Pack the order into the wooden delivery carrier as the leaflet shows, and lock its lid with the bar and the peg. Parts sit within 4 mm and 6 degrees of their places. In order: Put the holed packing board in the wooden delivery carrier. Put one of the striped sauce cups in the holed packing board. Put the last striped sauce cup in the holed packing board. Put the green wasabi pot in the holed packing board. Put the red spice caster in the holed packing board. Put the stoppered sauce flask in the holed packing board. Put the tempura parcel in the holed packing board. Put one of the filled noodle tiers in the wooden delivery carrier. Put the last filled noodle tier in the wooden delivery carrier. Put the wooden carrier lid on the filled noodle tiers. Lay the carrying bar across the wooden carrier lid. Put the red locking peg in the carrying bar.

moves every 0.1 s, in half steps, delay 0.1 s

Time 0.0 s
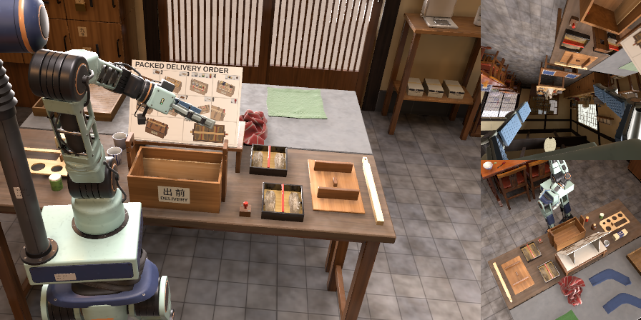C536 R483682548585550516467528590138e418608457

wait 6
R498502501
R486506508500506504500e511492524
R467514516498514508500e515484549
R451522527498520513500e510480577
R438528532498526517460e504480596
R430530534499530519460e497482602
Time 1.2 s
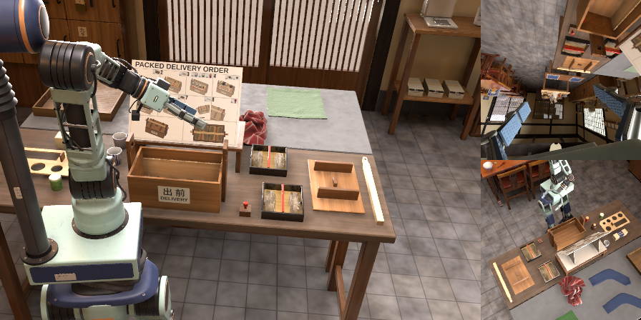C536 R476685551583555508473526593138e420605467

R426532536500532521460e485488602
R424532537501532522460
R424532537503532521460
R424532537504532520460
R425532539504530520460
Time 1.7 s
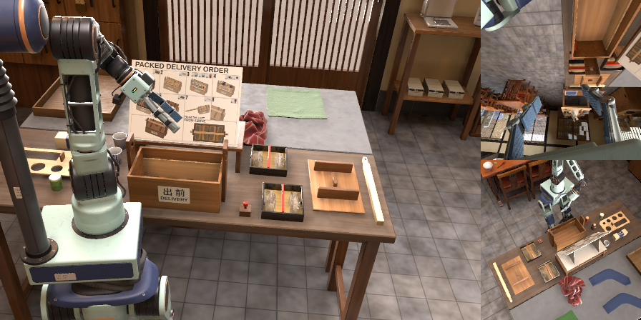C536 R457693560571569486497523597089e416603493

R427530538507530521460
R426530536507530521500
R426532536509532520500
R425532539511532519500
R427532538511530519500
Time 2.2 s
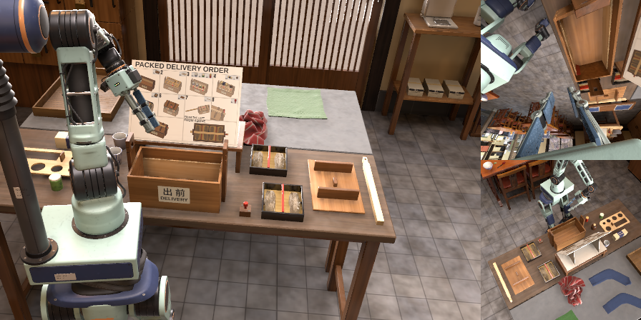C536 R436702570551581471522520595035e409606511

R429532537512530518500
R427532538512532518500
R427530538514532517500
R428530539515532515500
R425532539515532515500
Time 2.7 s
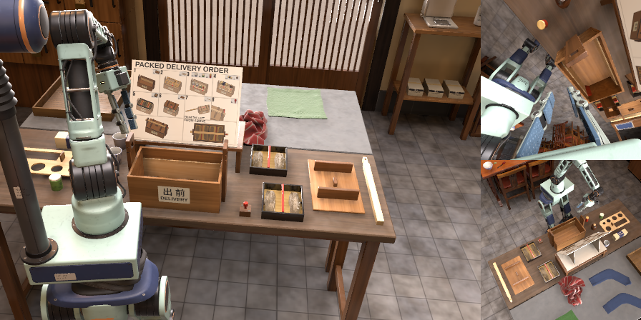C536 R416710580528591469547515587035e405610522

R424534539516532516500
R426532540518532515500
R430532538518530513500
R428532539520530512500
R426534540519532510500
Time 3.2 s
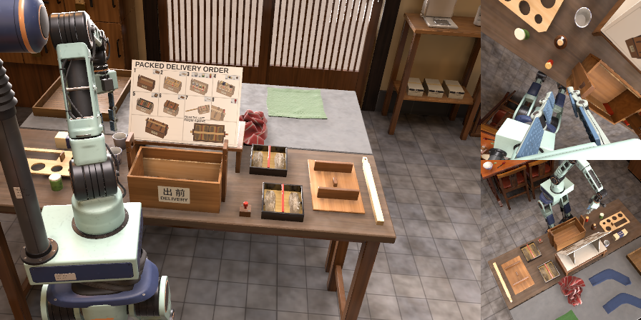C536 R396719591508597477569511571035e402613528

R430534538519532510500
R428536539521532509500
R430536538521532509500
R430536538522532506500
R431534540521530505500
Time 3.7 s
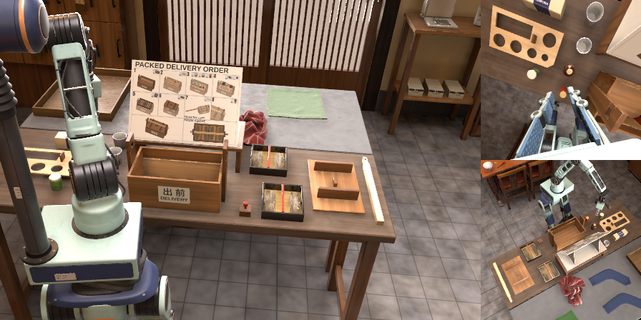C536 R376729601495600494587507549035e397615531

R431534540521530505500
R429536541523532504500
R431538540522532502500
R428538539523532501500
R431540540522530499500
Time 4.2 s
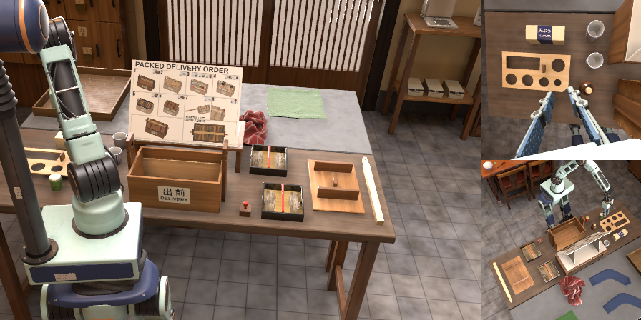C536 R355740613494599516598503519035e382622533

R433542539522530499500
R441548539520526498500
R452550533517522498500
R470550525512514498500
R486548517506506499500
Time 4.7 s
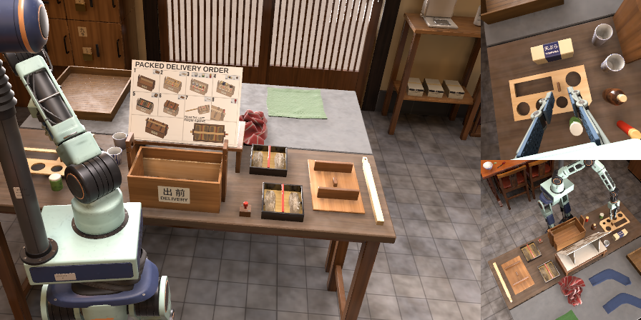C536 R339753623502595532600500495035e363635534

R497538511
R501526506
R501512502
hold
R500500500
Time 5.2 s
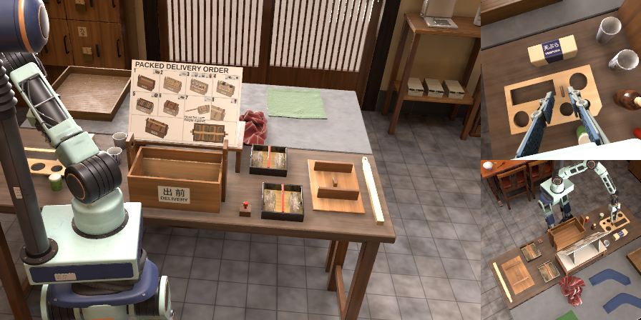C536 R338761624502594534600500494035e361639537

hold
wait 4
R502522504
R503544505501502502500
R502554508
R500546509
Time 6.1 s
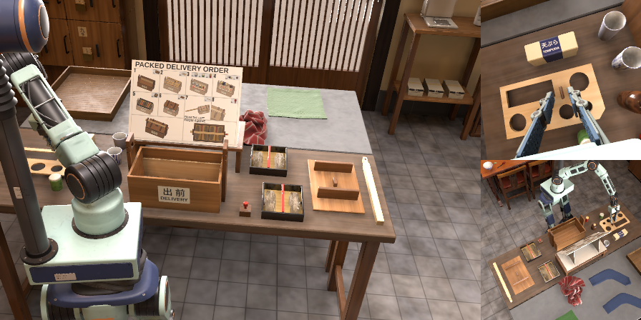C536 R338767625502594534600500493035e360642538

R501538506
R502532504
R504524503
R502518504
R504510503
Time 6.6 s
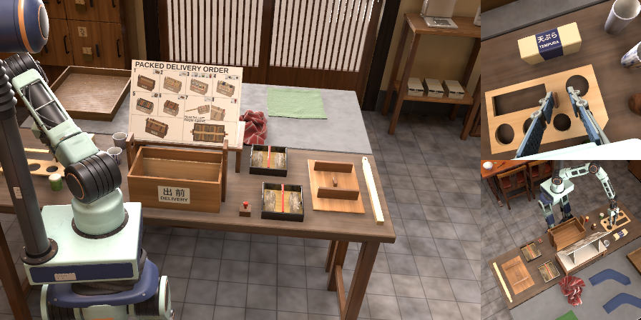C536 R338775627501594534600501493035e359648542

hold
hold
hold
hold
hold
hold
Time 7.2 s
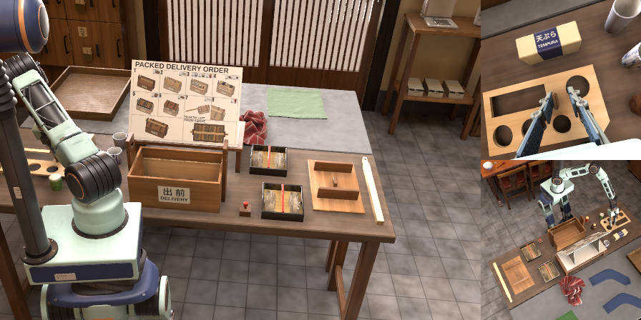C536 R338776627502594534600501493035e358649543

hold
hold
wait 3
R495488496
R491478491
R485486493500502500500
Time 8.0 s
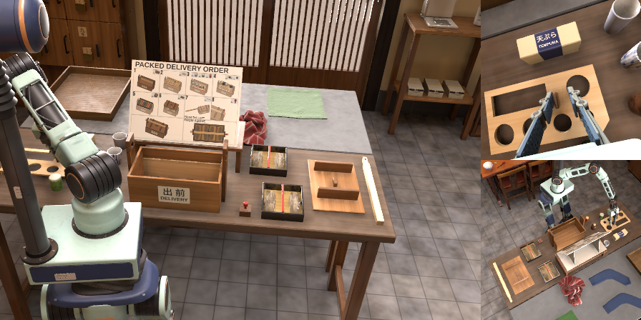C536 R338774626502594534600501493035e358648542

R482508496
R488518500
R498516501
hold
hold
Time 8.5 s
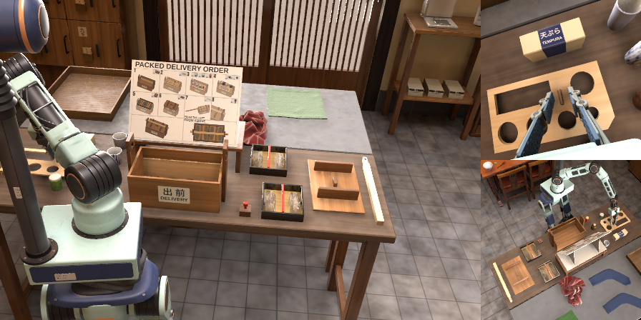C536 R335776626502594534600501492035e356650541

hold
R500500500500500500466
hold
hold
hold
hold
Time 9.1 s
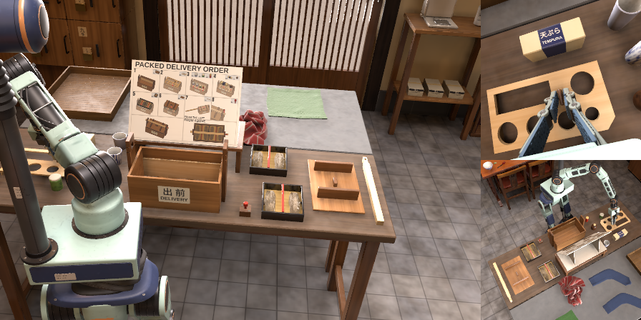C536 R335776626502594534600501492008e356650541

hold
hold
hold
R500478500
R504454500
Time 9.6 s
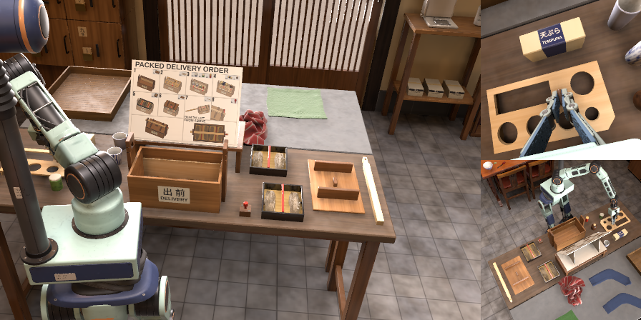C536 R335776626502594534600501492007e356650541

R518434499
R533424498
R548416496
R558414493
R566414491e548440471
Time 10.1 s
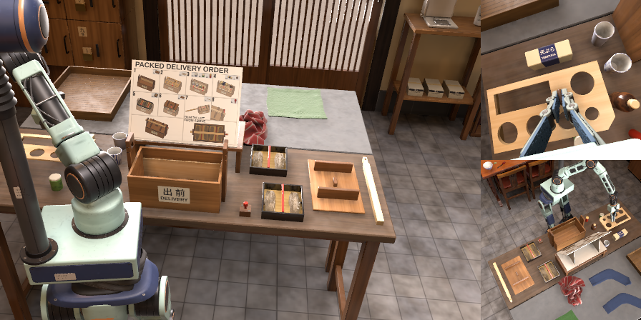C536 R343756625502594534600501492007e363637537

R570416491e549442469
R570418491
R571420493497502499500
R573420492
R573422492
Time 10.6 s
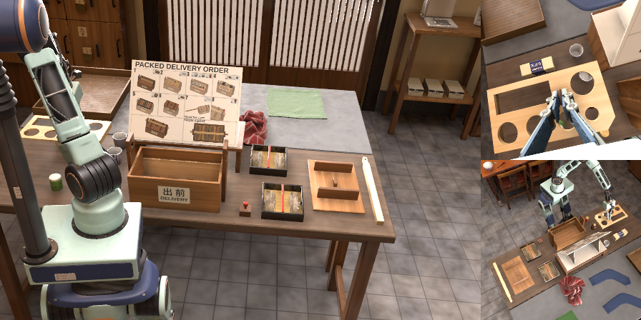C536 R362733623502594534600501492007e378621528

R576424493
R581426494
R587432496
R589442497
R597454497
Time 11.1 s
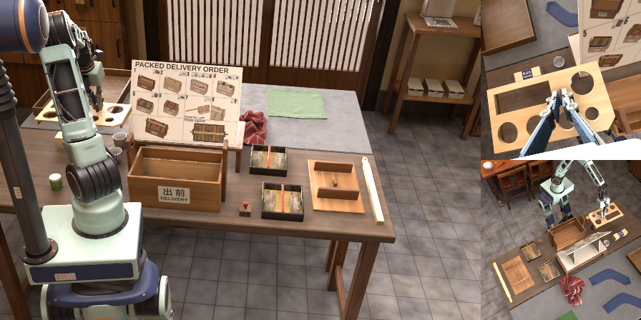C536 R385714621502594534600501492007e394611519

R601466497
R606474497
R605480495
R604482494
R606484494502500499500
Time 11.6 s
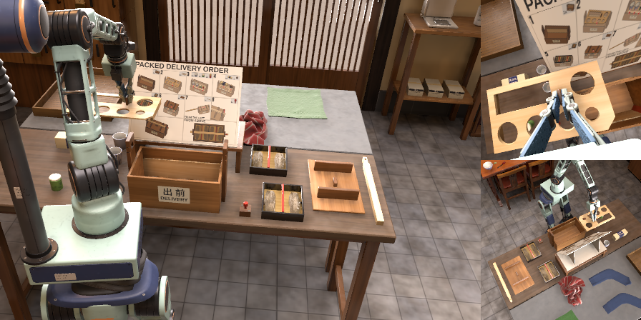C536 R415705620502594533600500492007e407607515

R608486493
R606486494
R600486495
R591490496
R572492497
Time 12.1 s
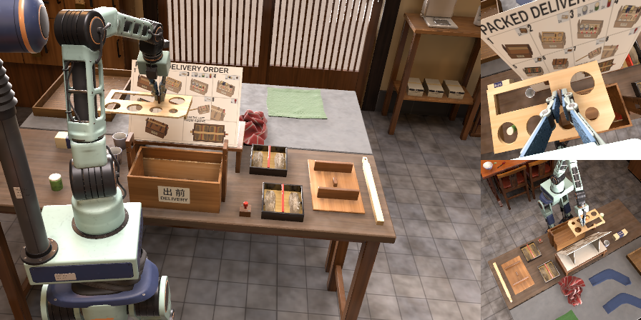C536 R441702619502594534600500492007e412607515

R553494496
R529496498
hold
hold
hold
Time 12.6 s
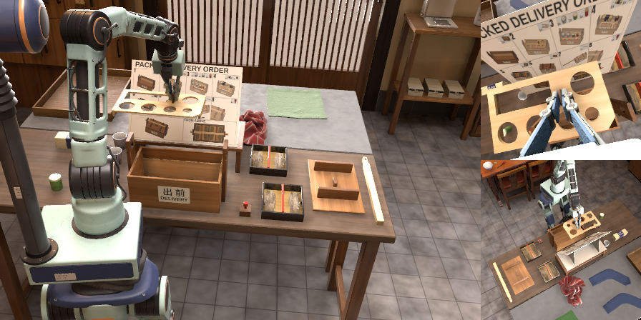C536 R450701618503594534600500492007e415607517

hold
B500502499
B500506498
B500511496
B500515494
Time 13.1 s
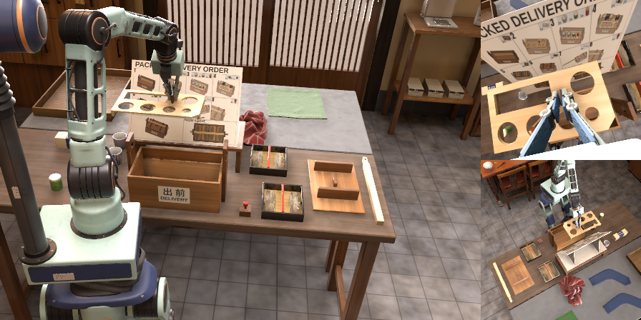C536 R449701618503594534600500491007e414607517

B501519492
B501523491
B501527490
B500530489
B500532488
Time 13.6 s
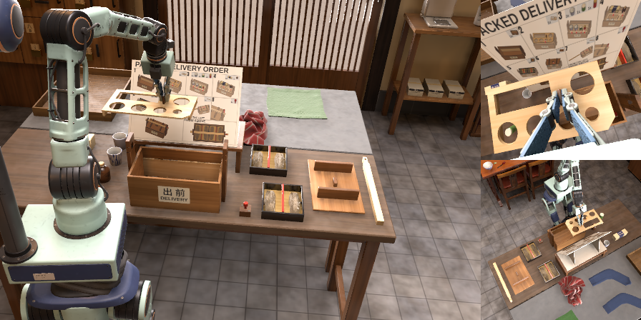C536 R440701616504594534599500488007e401607516

B501534487
B501535486
B501537486
B501538486
B501537486
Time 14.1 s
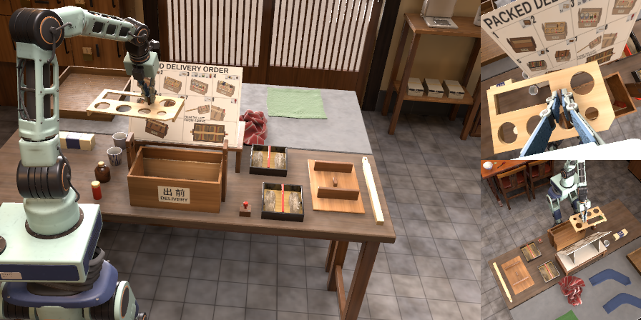C536 R428701612506594534598500482007e383607515

B501536485
B501536486
B501535487
B501532488
B501530488
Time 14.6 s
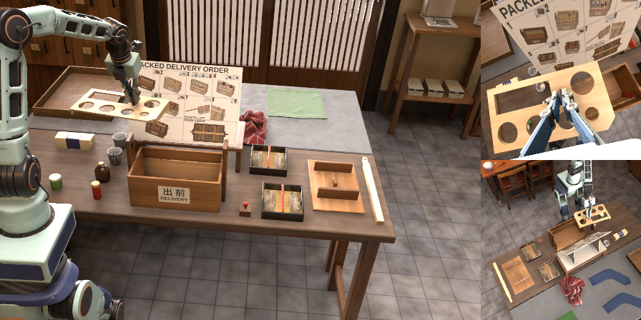C536 R416701611508594533598500478007e369607515

B501527489
B501524491
B500520492
B500516493
B500512495
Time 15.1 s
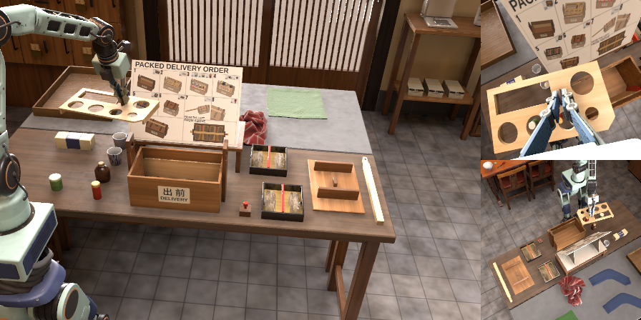C536 R407701609509594533597500474007e355607516

B500508497
hold
hold
hold
hold
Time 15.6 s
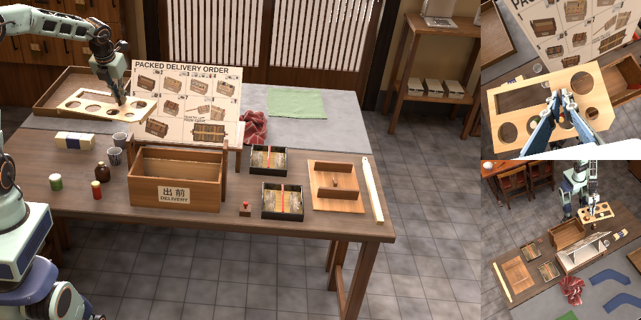C536 R406701609509594533596500473007e353607516

hold
R522500495500498500500
R546502488500496500500
R570506482501494502500
R586506478500492500500
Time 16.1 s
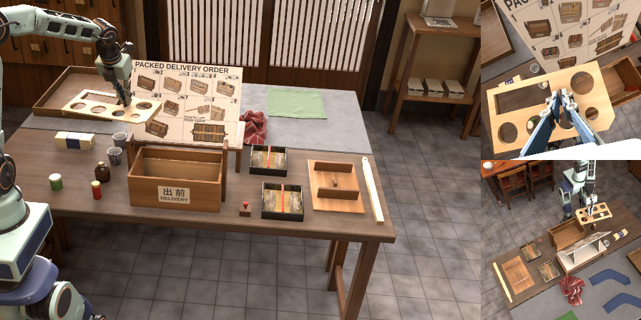C536 R413701607508594533597500476007e355608518

R597508477500490500500
R603508476502490499500
R605510475502490499500
R602510474502492499500
R600514475501492497500
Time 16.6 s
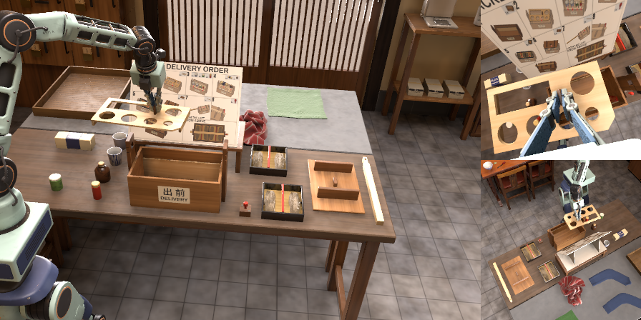C536 R440704601504594534599501485007e368613525

R598520474501490497500
R588528477500492500500
R576538481500494500500
R557550487502496499500
R535560492501498497500
